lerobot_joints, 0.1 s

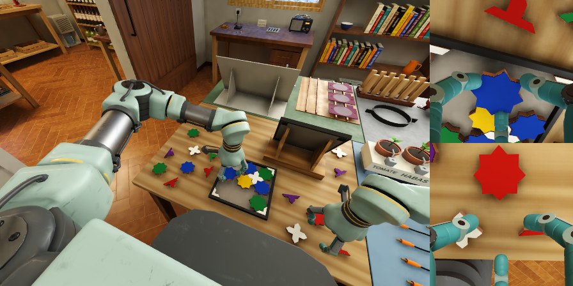R joints 93 48 -117 132 -130 83 3, 355 -212 52, 1 1 -100, -50 -86 -1, 59, tips 0 -38 146, 33 18 146, -33 19 146. L joints 84 31 -102 108 -128 92 97, 452 121 45, 0 0 -100, 70 71 0, 50, tips 0 33 146, 29 -17 147, -29 -17 146. Torso joints 366. Base. Head 23 47. Camera 100 30 600, 62 26 -74, 39 -92 0
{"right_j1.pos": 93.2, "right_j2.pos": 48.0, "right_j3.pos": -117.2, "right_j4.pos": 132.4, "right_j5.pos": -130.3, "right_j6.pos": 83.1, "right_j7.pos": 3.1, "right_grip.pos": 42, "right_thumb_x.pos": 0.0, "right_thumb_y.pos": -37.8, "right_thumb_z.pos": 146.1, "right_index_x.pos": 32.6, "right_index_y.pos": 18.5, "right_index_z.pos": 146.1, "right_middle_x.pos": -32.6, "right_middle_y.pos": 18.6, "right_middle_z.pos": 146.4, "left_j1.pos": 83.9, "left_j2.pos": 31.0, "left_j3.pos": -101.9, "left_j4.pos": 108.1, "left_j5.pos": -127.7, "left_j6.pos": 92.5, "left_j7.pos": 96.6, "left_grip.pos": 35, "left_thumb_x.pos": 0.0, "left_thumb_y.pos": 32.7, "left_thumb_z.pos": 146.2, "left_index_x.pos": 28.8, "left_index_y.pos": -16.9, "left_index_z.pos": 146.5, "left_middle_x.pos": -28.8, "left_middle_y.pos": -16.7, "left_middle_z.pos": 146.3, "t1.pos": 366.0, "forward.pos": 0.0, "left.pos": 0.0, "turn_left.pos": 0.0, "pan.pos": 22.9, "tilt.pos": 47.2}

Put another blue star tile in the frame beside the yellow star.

{"right_j1.pos": 94.4, "right_j2.pos": 56.1, "right_j3.pos": -122.7, "right_j4.pos": 131.8, "right_j5.pos": -130.9, "right_j6.pos": 79.0, "right_j7.pos": -6.9, "right_grip.pos": 42, "right_thumb_x.pos": 0.0, "right_thumb_y.pos": -37.1, "right_thumb_z.pos": 146.0, "right_index_x.pos": 32.2, "right_index_y.pos": 18.9, "right_index_z.pos": 146.1, "right_middle_x.pos": -32.8, "right_middle_y.pos": 18.7, "right_middle_z.pos": 146.4, "left_j1.pos": 83.7, "left_j2.pos": 31.0, "left_j3.pos": -101.9, "left_j4.pos": 107.9, "left_j5.pos": -127.6, "left_j6.pos": 92.3, "left_j7.pos": 96.5, "left_grip.pos": 25, "left_thumb_x.pos": 0.0, "left_thumb_y.pos": 24.0, "left_thumb_z.pos": 143.5, "left_index_x.pos": 17.8, "left_index_y.pos": -10.0, "left_index_z.pos": 142.8, "left_middle_x.pos": -18.7, "left_middle_y.pos": -11.1, "left_middle_z.pos": 142.9, "t1.pos": 367.0, "forward.pos": -0.1, "left.pos": 0.0, "turn_left.pos": 0.0, "pan.pos": 22.8, "tilt.pos": 47.2}
